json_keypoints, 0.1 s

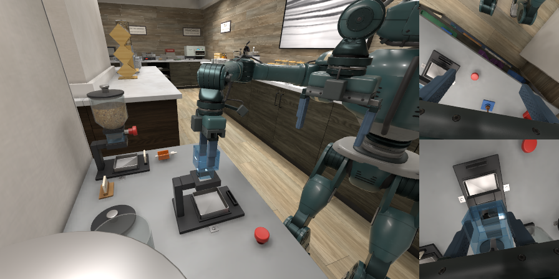R 574 -295 191, 13 4 -99, 38 92 9, 58. L 410 -74 295, 0 0 -100, 0 100 0, 110. Base. Camera 861 41 461, -59 -67 -44, -75 66 1
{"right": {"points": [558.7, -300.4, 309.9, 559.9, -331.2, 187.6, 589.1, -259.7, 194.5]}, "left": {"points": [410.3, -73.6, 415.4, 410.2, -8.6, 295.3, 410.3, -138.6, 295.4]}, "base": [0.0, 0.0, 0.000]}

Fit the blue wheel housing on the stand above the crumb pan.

{"right": {"points": [557.6, -301.7, 308.7, 559.5, -330.2, 186.7, 586.9, -263.2, 193.1]}, "left": {"points": [410.0, -73.8, 415.4, 409.9, -8.8, 295.4, 410.1, -138.8, 295.4]}}
